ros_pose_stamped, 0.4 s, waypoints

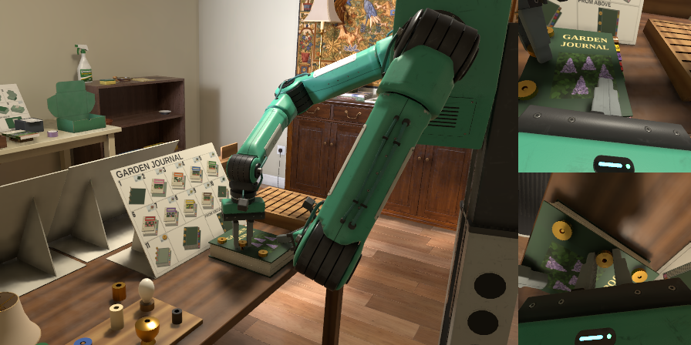R 483 35 69, 0 0 -100, 88 47 0, 24. L 391 -42 60, 82 -41 -39, -44 -90 0, 0. Base. Camera 131 1123 612, 26 -92 -29, -96 -28 3
right_pose: {position: {x: 0.4831, y: 0.0346, z: 0.0690}, orientation: {x: -0.514, y: -0.858, z: 0.002, w: 0.001}}
right_gripper: {position: 0.0237}
left_pose: {position: {x: 0.3912, y: -0.0415, z: 0.0602}, orientation: {x: 0.813, y: -0.190, z: 0.537, w: 0.125}}
left_gripper: {position: 0.0000}
base: {forward: 0.0000, left: 0.0000, turn_left: 0.000}

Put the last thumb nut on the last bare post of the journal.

right_pose: {position: {x: 0.4833, y: 0.0343, z: 0.0669}, orientation: {x: -0.793, y: -0.610, z: 0.002, w: 0.002}}
right_gripper: {position: 0.0000}
left_pose: {position: {x: 0.3906, y: -0.0381, z: 0.0460}, orientation: {x: 0.823, y: -0.193, z: 0.520, w: 0.118}}
